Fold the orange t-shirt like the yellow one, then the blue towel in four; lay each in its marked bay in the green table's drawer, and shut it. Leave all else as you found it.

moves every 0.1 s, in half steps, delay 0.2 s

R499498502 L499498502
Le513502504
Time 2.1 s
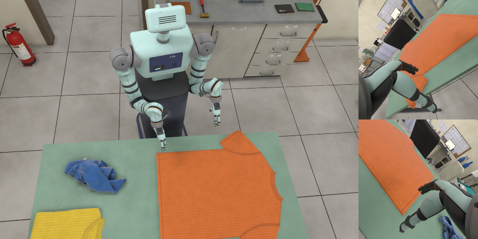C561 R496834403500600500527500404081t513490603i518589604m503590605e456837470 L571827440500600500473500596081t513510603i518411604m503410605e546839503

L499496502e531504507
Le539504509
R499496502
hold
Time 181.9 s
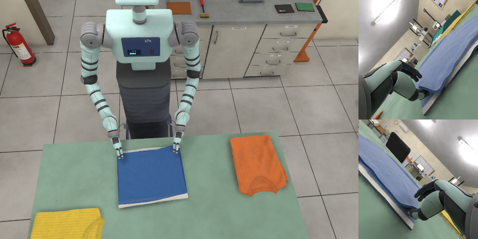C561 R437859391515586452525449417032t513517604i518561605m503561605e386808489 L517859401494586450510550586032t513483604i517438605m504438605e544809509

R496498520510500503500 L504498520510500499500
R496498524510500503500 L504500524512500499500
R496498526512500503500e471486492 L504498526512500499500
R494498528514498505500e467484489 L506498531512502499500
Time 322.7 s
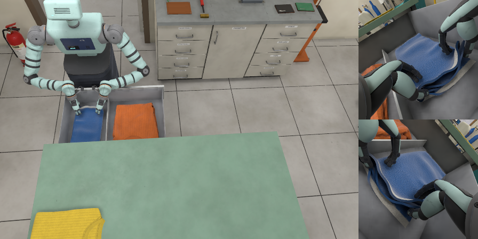C561 R350902490504599516521515403034t512516605i518563606m503562606e272863528 L381902493470595513509489599033t512484604i518438605m503438605e459859551

R498494518508500503500 L496492520508504499500
R498490520510500503500 L498488522510504501500
R498488520510500503500 L498484524512504501500
R498482520510498503500 L498478524512504499500
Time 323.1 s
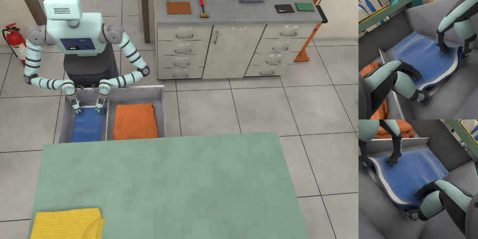C561 R349901494502597523520522405037t513515605i518564606m503564606e272863528 L381901497471593520511482598036t512485604i517437605m503436605e460858550

R498474522512498501500 L498470520512504499500e508482477
R500466518510500501500 L501458512
R503460508 L504450504498500500500
R504454502498500500500 L504444496492498499500
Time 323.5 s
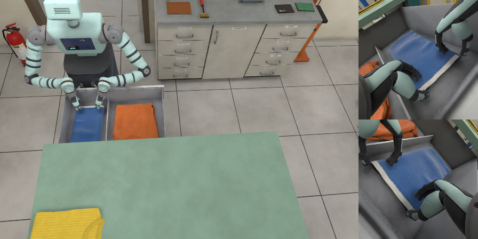C561 R349896498501595530521529407037t513515605i518564606m503564606e273863528 L380894501472592528513475596036t512485604i517436605m503436605e462855547

R506446497492500499500 L505440492490496501500
R505442492488500499500 L509442489488500499500
R503444488488502499500e508486475 L513450487488506497500
R497446484488502499500 L517454485486508495500
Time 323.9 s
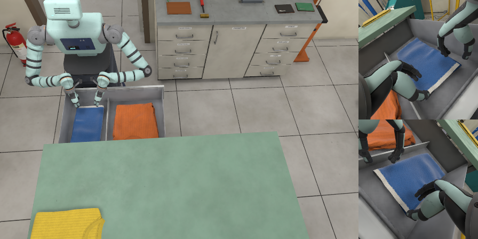C561 R350885497502597525521524405037t513515605i518564606m503564606e276862524 L382882499472594520512483598036t512485604i517436605m503436605e465851543

R490448477486500499500 L521456484484508495500
R484448473486500499500 L525458484484508497500
R479448468486500501500 L530460482484510495500
R473452464484500501500 L531466485484510495500
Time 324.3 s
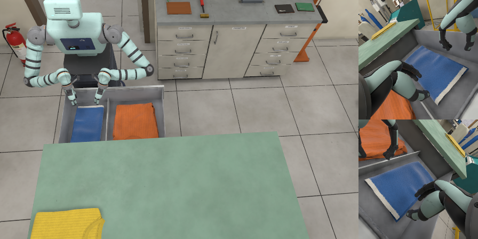C561 R348873492503599515520514403037t513515605i518564606m503564606e275858519 L387873495476596511518493598036t512485604i517436605m503436605e469845542

R469456461484502499500 L531470489484510495500
R469462463484502499500 L531474491486510495500
R469470465486500501500 L531478495486512497500
R467474467488500499500 L530482499488514497500
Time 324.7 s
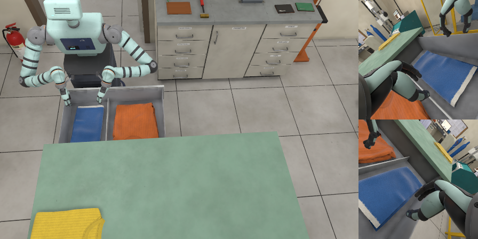C561 R342864483503600503520503402037t513515605i518564606m503564606e270853516 L394866492480598502526503597036t512485604i517436605m503436605e476838545

R466478469488500499500 L530484499490514497500
R464480469488500499500 L530484499490514497500
R462480469488502499500 L530486499488514497500
R462482471490502499500 L530486501490514497500
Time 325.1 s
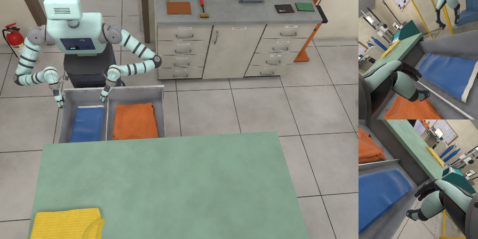C561 R335859475504600495520494402037t513515605i518564606m503564606e263850517 L402863491482598496536511593036t512485604i517436605m503436605e482832551

R460484471490500501500 L532486501490514497500
R460486471490500501500 L532490501490514497500
R460486473490500499500 L530492503490512497500
R460488475490500499500 L528490502492510499500
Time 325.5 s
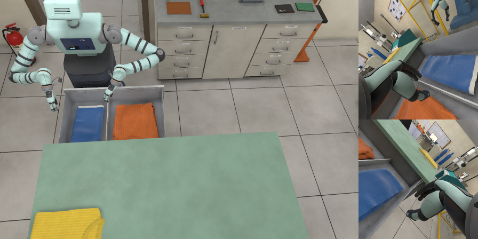C561 R326856467504599487519487403037t513515605i518564606m503564606e256846520 L409861490483598490547517587036t512485604i517436605m503436605e487824558

R460490477492500499500 L528490502492510499500
R462492477492500499500 L526494502492512497500
R464492479492500499500 L526496502492510497500
R463494481492502499500 L524496504494508498500
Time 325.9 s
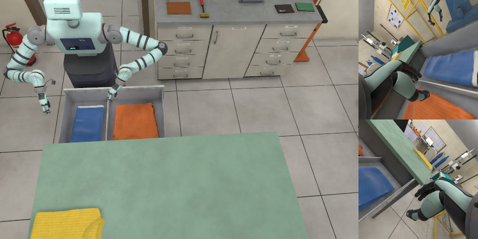C561 R317855461505598481520480404037t513515605i518564606m503564606e249843524 L415859490483597485554522581036t512485604i517436605m503436605e490815564

R467496483494502499500 L522496504494508498500
R469496483494500499500 L522496504494508499500
R471496486494500499500 L520496504494508499500
R479496490 L512498503
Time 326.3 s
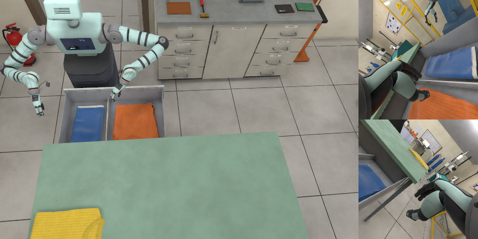C561 R310854456505597476519476405037t513515605i518564606m503564606e244842528 L420859490483597481560525576036t512485604i517436605m503436605e492808568

L504498502
hold
hold
L502496504t500499500
L507496511496498502500i500501500m500501500
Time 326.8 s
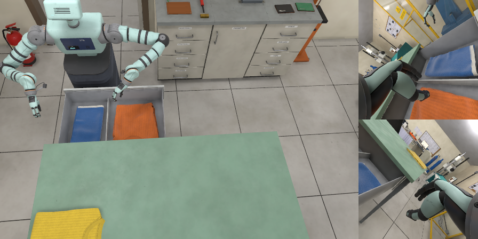C561 R307854455505597475519474405037t513515605i518564606m503564606e243841530 L422859491483597480561526575036t512485604i517436605m503436605e492805569

L515498517492496505500t500498500i500502500m500502500
L518498524489496507500t501494500i500503500
L518498528487496509500t500498500i500502500m500502500
L517500532487496511500t501494499i500504499m500502499
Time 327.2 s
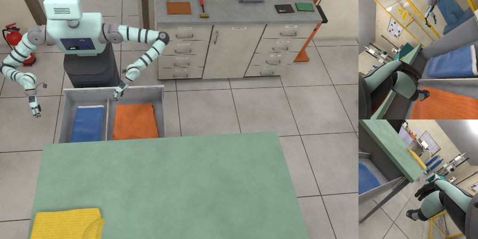C561 R307854455505597475519474405037t513515605i518564606m503564606e243841530 L424859493481595476559531575033t512484604i517438605m503437605e492802575

L519502536487494511500t501487497i500509498m500506499
L521500538485492511500t500501500i501500500m500501500
L521500542483492511500t500493499i500504500m500503500
L518502546483492511500t499504502i500498502m500501501
